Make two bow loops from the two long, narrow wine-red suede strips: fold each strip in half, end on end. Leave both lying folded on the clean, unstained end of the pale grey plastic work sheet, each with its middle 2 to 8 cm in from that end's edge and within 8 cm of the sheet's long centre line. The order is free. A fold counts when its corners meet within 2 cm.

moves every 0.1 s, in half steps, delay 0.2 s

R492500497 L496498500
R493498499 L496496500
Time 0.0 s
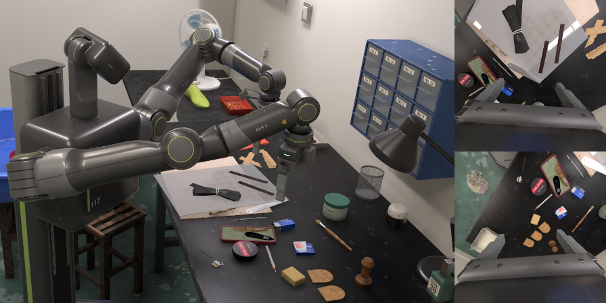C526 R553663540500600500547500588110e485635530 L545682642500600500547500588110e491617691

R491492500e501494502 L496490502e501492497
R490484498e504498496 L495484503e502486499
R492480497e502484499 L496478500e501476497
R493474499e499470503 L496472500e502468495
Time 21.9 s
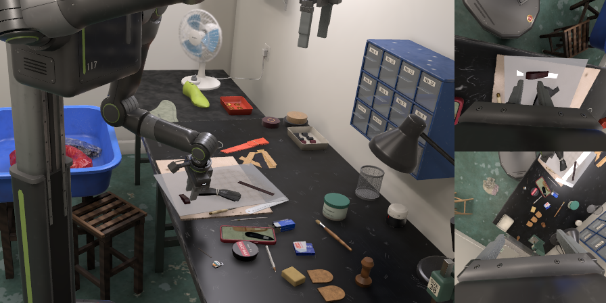C526 R553570540500600500547500588110e484540531 L494716623487594531458466584028e437656639

L597484570482464482500
L597492570480462483500
L596498566479462486500
L592506564480466487500
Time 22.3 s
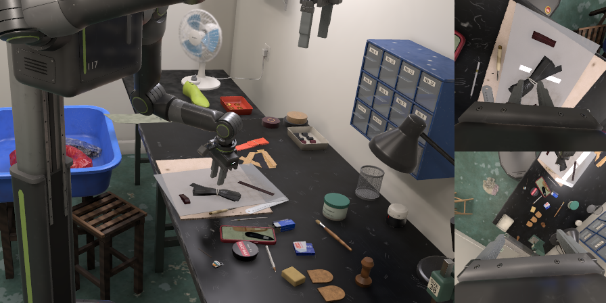C526 R553570541500600500547500588110e484540531 L515711638493598517435482574028e457649665

L588514559483470488500
L575520552487478493500
L559522538493486495500
L540520527496492496500
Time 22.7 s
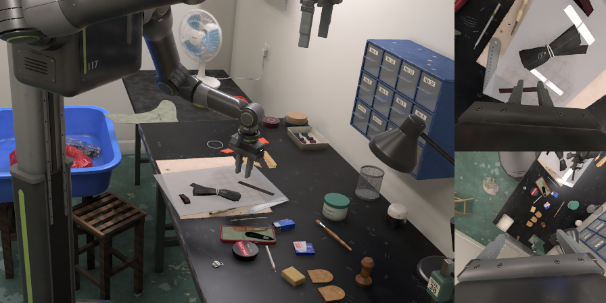C526 R553570540500600500547500588110e485541531 L538714653498600502417498555028e472640676

L523516515
L511510508
hold
hold
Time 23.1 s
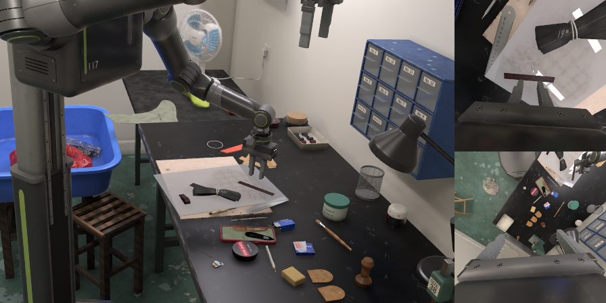C526 R553570540500600500547500588110e484541531 L545718657500600500415500552028e477639675

hold
L497520499
L498542501
L498544501
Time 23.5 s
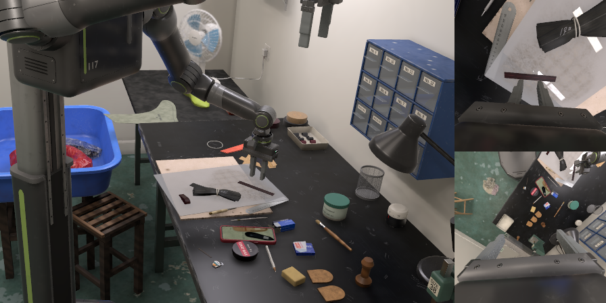C526 R553570540500600500547500588110e484541531 L545722657500600500415500552028e477640674

L500534500
L499526498
L496520500
L496510500
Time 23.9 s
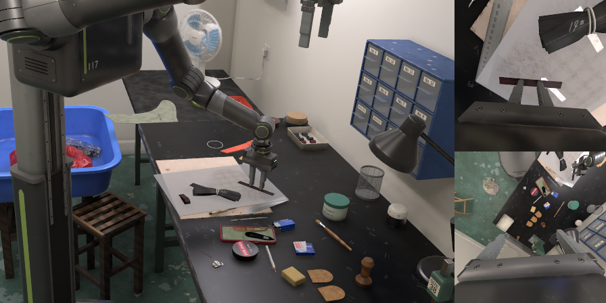C526 R553570540500600500547500588110e484541531 L545729657500600500415500553028e479643669

hold
L496510500501498502500
hold
hold
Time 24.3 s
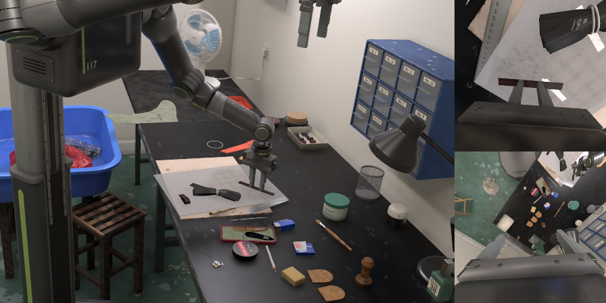C526 R553570540500600500547500588110e484541531 L545729657500600500415500552028e480643668

L494510501500500500490
L494510501500500500490
L494510501501500502490
hold
L494510501500498500490
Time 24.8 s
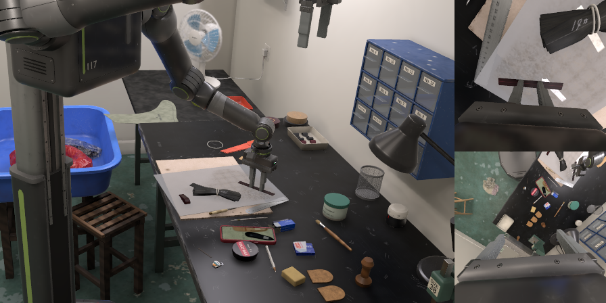C526 R553570540500600500547500588110e484541531 L546729657500600500415500553019e480643668

L492510502500498500491
L494510501501500502491
hold
hold
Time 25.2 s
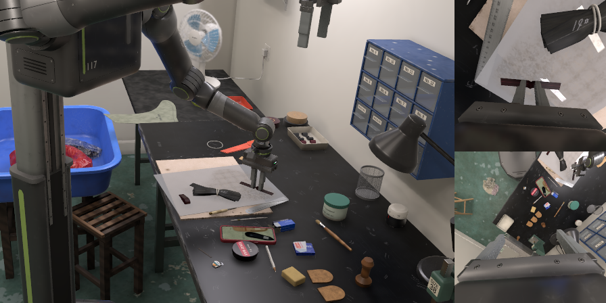C526 R553570540500600500547500588110e484540531 L546729657500600500415500552015e480643668

L492510502500500500495
L492510502500500500495
L492510502501498502495
hold
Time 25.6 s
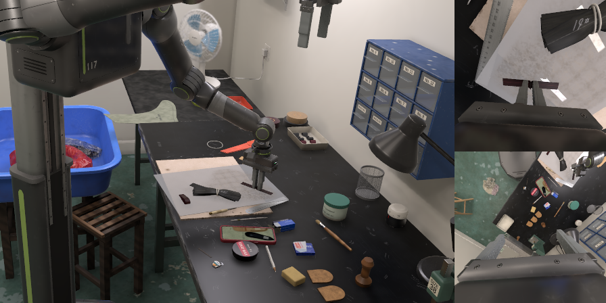C526 R553570540500600500547500588110e484540531 L546729657501600500415501552009e480643668

hold
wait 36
L491506500
L492482502
L494452501
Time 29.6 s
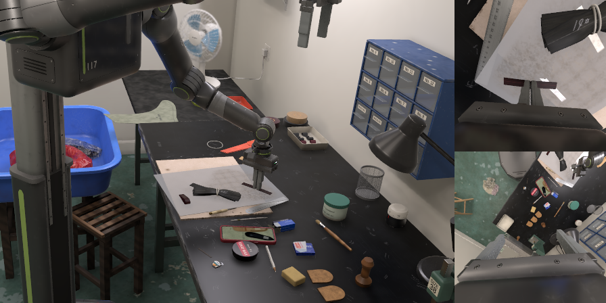C526 R553570540500600500547500588110e484540531 L546729657500600500415500552003e480643668

L497422499
L495412498
L496420500
L497438499
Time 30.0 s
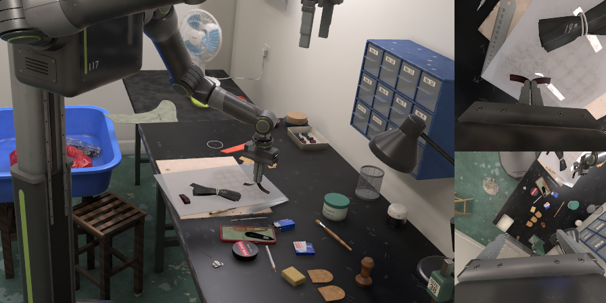C526 R554570541500600500547500588110e484540531 L545718658500600500414500552002e477638677

L497466499
L497488499
hold
hold
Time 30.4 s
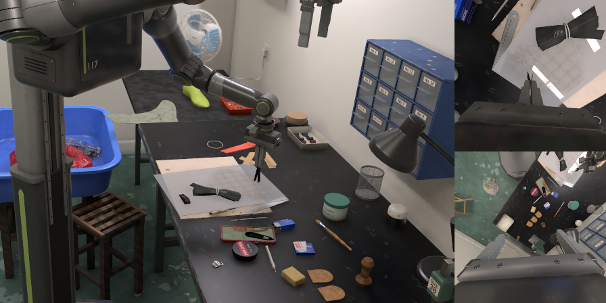C526 R553570540500600500547500588110e485541531 L545707658500600500414500552002e477635681

L497498499
hold
hold
hold
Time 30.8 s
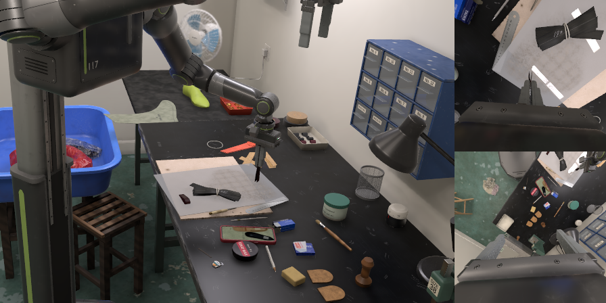C526 R553570540500600500547500588110e485541531 L545707658500600500414500552002e477635681

hold
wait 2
L493498499499502498500
L470498495497506499500
L442498486495510498500
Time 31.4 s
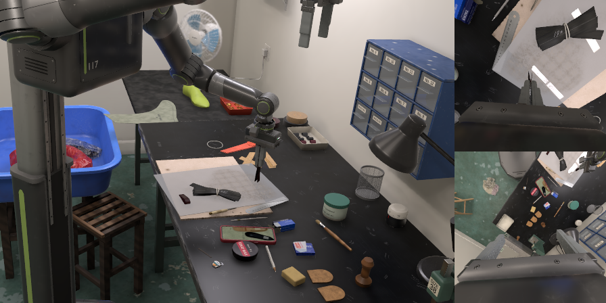C526 R553570540500600500547500588110e485541531 L545707657500600500415500552002e477635681

L413498478490516494500
L394498470487524491500
L386498468484530490500
L385498466481532489500
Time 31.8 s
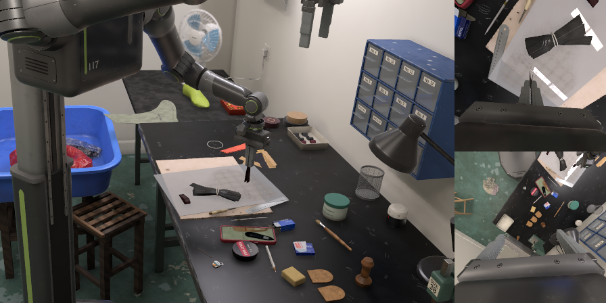C526 R554570540500600500547500588110e485541531 L531707654503600495420505560002e461633688

L386500463482534487500
L386502463482536487500
L386506468484534486500
L386510474485530483500
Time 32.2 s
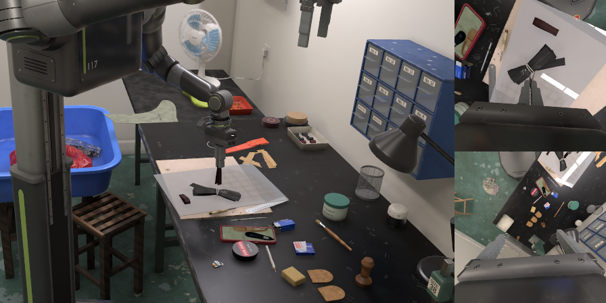C526 R553570540500600500547500588110e484541531 L506707646509598480439521576002e437629692

L395520487487524487500
L412528503490518489500
L443532520495512494500
L469530531498506496500
